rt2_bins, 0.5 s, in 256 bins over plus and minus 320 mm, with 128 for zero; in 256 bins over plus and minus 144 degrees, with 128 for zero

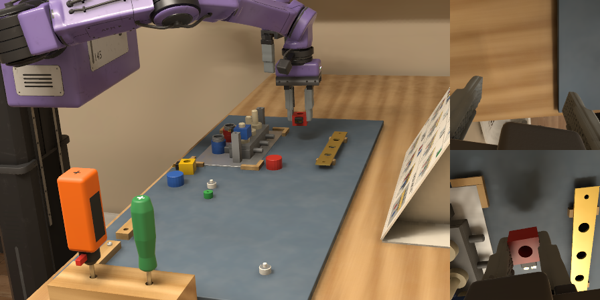R 524 111 78, 0 0 -100, 100 2 0, 31. L 431 363 136, 0 0 -100, -34 -94 0, 94. Base. Camera 807 -1419 558, -27 90 -34, 96 27 -7

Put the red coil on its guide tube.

0 113 128 142 128 128 94 197 128 128 128 128 128 128 0 128 128 128
